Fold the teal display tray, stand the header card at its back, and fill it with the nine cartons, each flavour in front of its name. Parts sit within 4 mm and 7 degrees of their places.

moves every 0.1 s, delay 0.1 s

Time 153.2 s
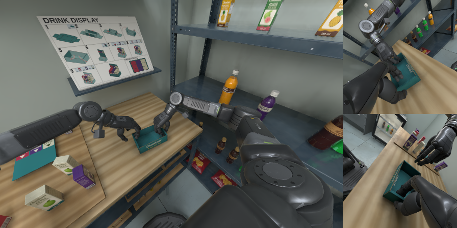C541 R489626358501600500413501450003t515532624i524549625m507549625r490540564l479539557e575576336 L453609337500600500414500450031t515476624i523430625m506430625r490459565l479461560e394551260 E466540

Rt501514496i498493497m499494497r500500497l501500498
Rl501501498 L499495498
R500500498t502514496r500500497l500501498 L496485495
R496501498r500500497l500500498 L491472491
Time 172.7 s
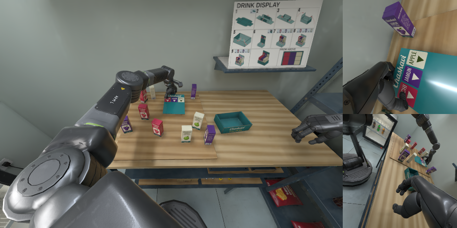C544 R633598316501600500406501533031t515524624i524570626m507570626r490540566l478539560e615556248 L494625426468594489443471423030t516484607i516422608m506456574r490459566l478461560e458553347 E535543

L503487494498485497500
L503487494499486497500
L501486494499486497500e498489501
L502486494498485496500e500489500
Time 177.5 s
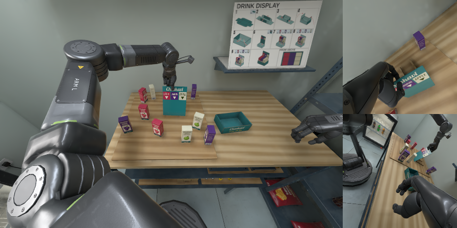C544 R633599316501600500406501533031t515524624i524570626m507570626r490540566l478539560e615556249 L500591398500595469500469405000t518459603i519443605m506455562r490459557l478459552e436528342 E535543

hold
Li501505498r500499499
Lt501494498i501506498r500499499
Lt500494498
hold
Li501507497
L500494498
L500484498e503491498
L510474496501500500500t501493497i501507496
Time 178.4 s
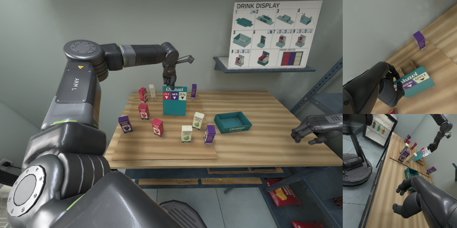C544 R633599316501600500406501533031t515524624i524570626m507570626r490540566l478539560e615556249 L500591398500595469500469405000t518459605i519444607m506455563r490457556l478458551e436528342 E535543

L524468491504499500500
L539470486505499500500
L548476483506500500500
L554482482506500500500e540485499
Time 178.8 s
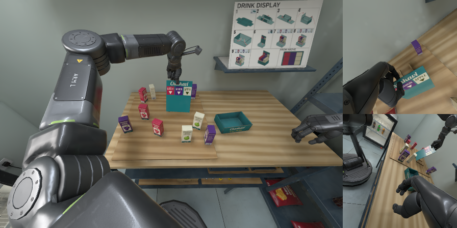C544 R633598316501600500406501533031t515524624i524570626m507570626r490540566l478539560e615556248 L507581396501596473501473404000t518458605i519444607m506455563r490457556l478458551e441522341 E535543

L555485482505500500500e543486497
L555485482505499499500e544488495
L555486481506499499500e546492494
L555489481506499499500e548495492
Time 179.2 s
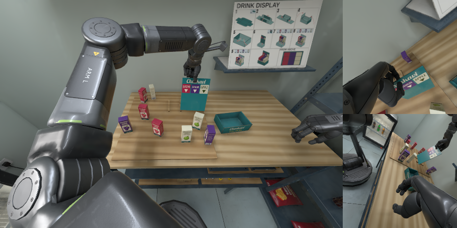C544 R633598316501600500406501533031t515524624i524570626m507570626r490540566l478539560e615556249 L528574389501598480501480402000t518458605i519444607m506455563r490457556l478458551e458516340 E535543

L555491480506500499500e550497490
L554494481505500499500e550500487
L554496480505500499500e552503484
L553498480506499499500
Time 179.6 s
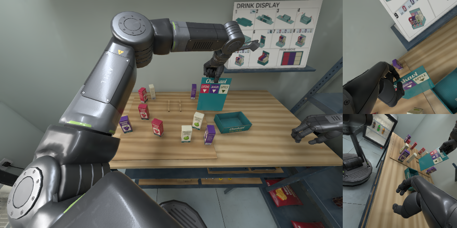C544 R633598316501600500406501533031t515524624i524570626m507570626r490540566l478539560e615556249 L554570381502599489502489401000t518458605i519444607m506455563r490457556l478458551e478514336 E535543

L551500481506499499500
L544503483505500499500
L534508487505500500500
L522510491504500500500
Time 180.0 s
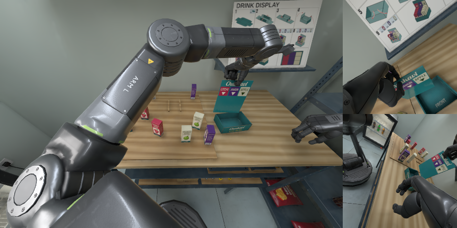C544 R633598316500600500406500533031t515524624i524570626m507570626r490540566l478539560e615556249 L576570374502600496503496400000t518458605i519444607m506455563r490457556l478458551e498518328 E535543

L511511495503500499500
L503507499
L500503499e503507501
Li502508495
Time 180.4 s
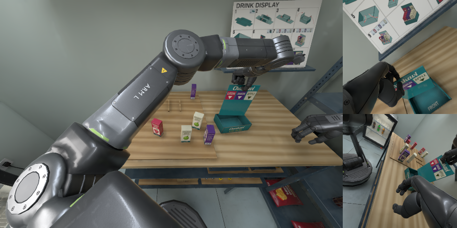C544 R633598316500600500406500533031t515524624i524570626m507570626r490540566l478539560e615556249 L582574372503600500503500400000t518458605i519444607m506455563r490457556l478458551e504522325 E535543

L498499499
hold
L498501500
L498506501501500499500
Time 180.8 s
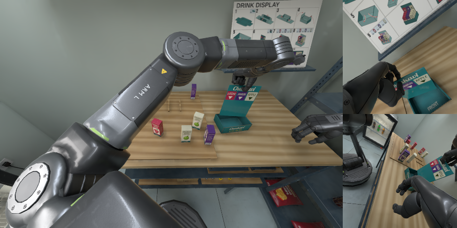C544 R633598316500600500406500533031t515524624i524570626m507570626r490540566l478539560e615556249 L583575372503600500503500400000t519458605i521445607m506455563r490457556l478458551e504523325 E535543

L497513502502500499500
L497516502502500498500
L497516502
L497513505500496499500
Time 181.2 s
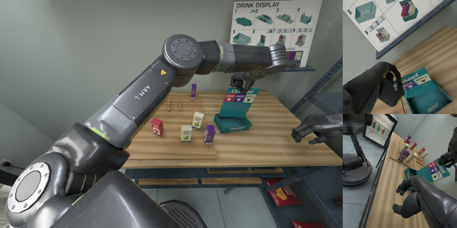C544 R633598316500600500406500533031t515524624i524570626m507570626r490540566l478539560e615556249 L583580372504600502503502400000t519458605i521445607m506455563r490457556l478458551e503525327 E535543

L497511508500491499500
L497510510499489500500e512521496
L496510510499490500500e512524498
L496510508499493500500e509521499
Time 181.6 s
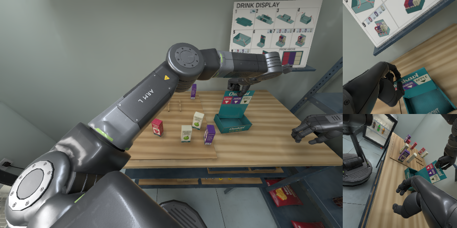C544 R633599316500600500406500533031t515524624i524570626m507570626r490540566l478539560e615556249 L582585376505600502513502401000t519458605i521445607m506455563r490457556l478458551e506530327 E535543

L497509506499496500500
L498506503
L498507500
L498504499e501508501
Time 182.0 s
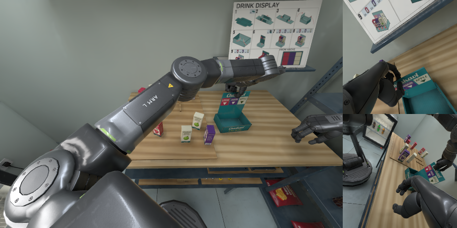C544 R633599316500600500406500533031t515524624i524570626m507570626r490540566l478539560e615556248 L582589378505600501519500402000t519458605i521445607m506455563r490457556l478458551e508536326 E535543

L498502499e500507501
Le501505500
hold
hold
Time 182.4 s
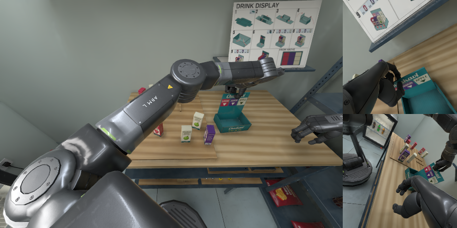C544 R633599316500600500406500533031t515524624i524570626m507570626r490540566l478539560e615556249 L582590378505600501519500402000t519458605i521445607m506455563r490457556l478458551e508538327 E535543

hold
L498497500
L498494500
L498493501501498500500t502492496i499508495e506504497
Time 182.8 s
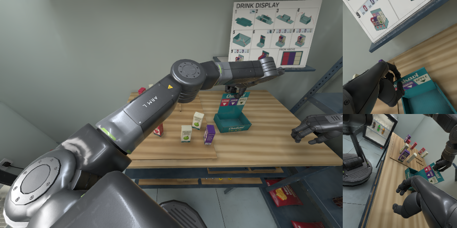C544 R633599316500600500406500533031t515524624i524570626m507570626r490540566l478539560e615556249 L582590379505600501519500402000t519458605i521445607m506455563r490457556l478458551e508538327 E535543

L498496502501496501500e508509493
L498502501e509509494
L498504500500498500500e505508497
L498504499e502506499
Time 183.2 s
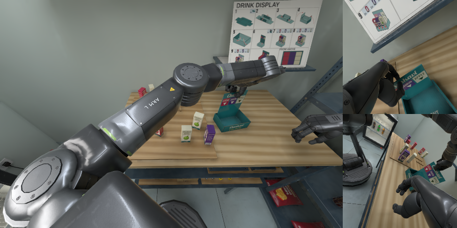C544 R633598316500600500406500533031t515524624i524570626m507570626r490540566l478539560e615556249 L582589379504600502523501403000t519459605i519444607m506455563r490457556l478458551e510540325 E535543

Le501507500
L498501499
hold
hold
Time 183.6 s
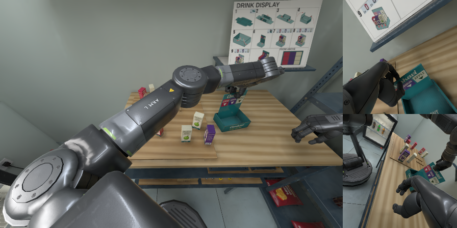C544 R633598316500600500406500533031t515524624i524570626m507570626r490540566l478539560e615556249 L582590379504600502524501403000t519458605i519444607m506455563r490457556l478458551e510541326 E535543

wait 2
L498497500500500500500
L498494500
L497493505498503499500e498504502
L495496509496506498500e494506506
